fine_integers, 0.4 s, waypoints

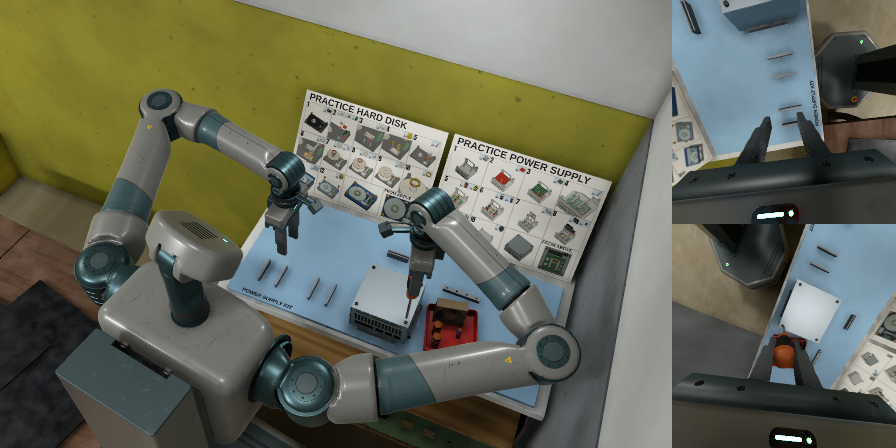R 460 -276 261, 0 0 -100, 93 37 0, 29. L 470 72 160, 0 0 -100, -100 -8 0, 48. Base. Camera -365 -507 1496, 55 29 -78, 51 -86 4
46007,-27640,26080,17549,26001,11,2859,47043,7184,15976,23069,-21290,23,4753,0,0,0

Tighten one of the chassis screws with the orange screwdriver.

45557,-27850,24592,17492,26063,8,0,47036,7169,15983,23070,-21289,17,4753,-4,0,-2
